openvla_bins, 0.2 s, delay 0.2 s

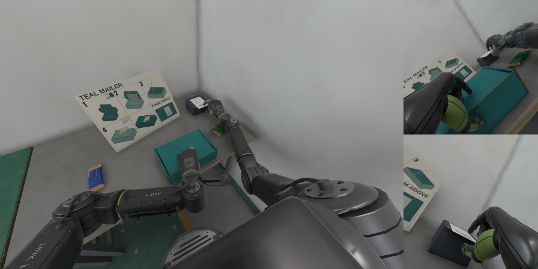R 24 -166 823, -49 -14 86, -22 -93 -28, 14, tips 15 27 125, 15 67 126, 6 43 74, -10 40 66, -21 39 60. L -41 106 585, -7 20 98, 21 96 -18, 35, tips 15 -12 124, 15 -80 125, 6 -43 74, -10 -40 66, -22 -39 59. Base. Camera 576, 0 -68 -74

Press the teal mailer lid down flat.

128 128 128 128 128 128 36 128 128 128 128 128 128 128 128 128 128 128 128 128 128 128 121 120 136 128 128 128 91 128 128 128 128 128 128 128 128 128 128 128 128 128 128 128 128 128 128
